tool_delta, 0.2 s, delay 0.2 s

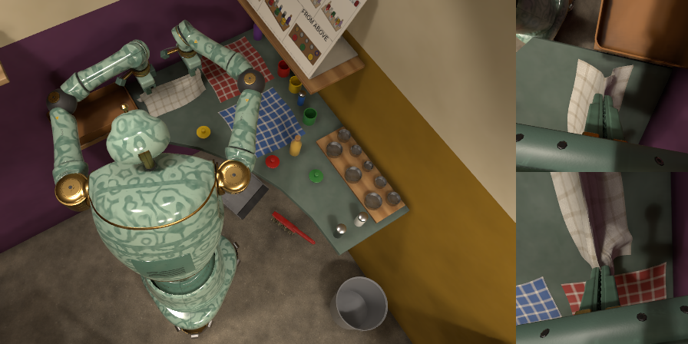R -208 1348 1014, 0 100 1, -50 -1 87, 2. L -367 1349 928, 0 100 0, -51 0 86, 2. Base. Camera 1451, 3 91 41, 100 -3 0

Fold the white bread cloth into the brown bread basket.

R500500466500501500499 L501500466500500500499 B500500500
